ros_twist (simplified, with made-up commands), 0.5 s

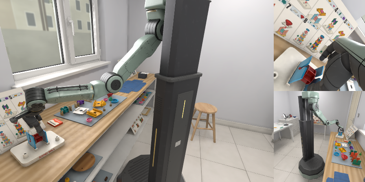R 208 678 123, 13 -13 -98, 93 37 7, 55, tips 19 5 148, 19 105 150, 8 53 89, -13 48 79. Base. Camera -619 633 595, 76 -55 -35, -57 -82 4

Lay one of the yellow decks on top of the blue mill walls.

twist: {linear: {x: 0.048, y: -0.098, z: 0.055}, angular: {x: 0.02, y: 0.03, z: 0.33}}
gripper: {position: 0.057}
thumb: {thumb_x: 0.000, thumb_y: 0.003, thumb_z: 0.000}
index: {index_x: 0.000, index_y: 0.000, index_z: 0.000}
middle: {middle_x: 0.000, middle_y: 0.000, middle_z: 0.002}
ring: {ring_x: 0.000, ring_y: 0.000, ring_z: 0.000}
cmd_vel: {linear: {x: 0.000, y: 0.000}, angular: {z: 0.000}}
